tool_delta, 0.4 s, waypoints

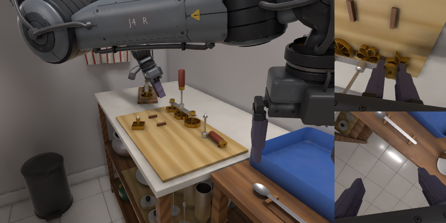R 179 180 266, 8 99 13, 96 -5 -27, 94. L -37 307 949, 37 93 0, -38 16 91, 22. Base. Camera 417, -1 38 92, 100 3 0

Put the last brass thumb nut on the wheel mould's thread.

R500500500500500500500 L486614475490513453478
